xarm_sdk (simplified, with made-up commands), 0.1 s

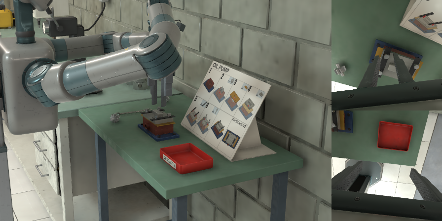R 428 -282 280, 0 0 -100, 0 -100 0, 128. L 577 58 110, -1 0 -100, 50 -87 0, 36. Camera -258 -1834 756, 40 86 -31, 91 -42 0
right.set_servo_cartesian([428.2, -282.1, 280.5, -180.0, 0.1, 0.0])
right.set_gripper_position(850)
left.set_servo_cartesian([576.7, 57.9, 110.2, -179.7, 0.4, 29.8])
left.set_gripper_position(239)

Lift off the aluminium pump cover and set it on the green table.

left.set_servo_cartesian([571.0, 47.7, 114.5, -179.8, 0.2, 5.0])
